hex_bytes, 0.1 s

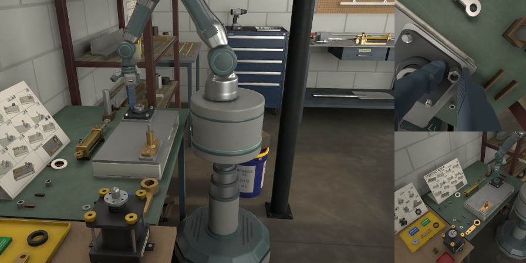R -304 510 1446, 1 100 0, -29 0 96, 27. Base. Camera 1441, 0 41 91, 100 0 0

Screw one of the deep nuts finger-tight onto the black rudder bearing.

8188058008067E5600B0D800800800
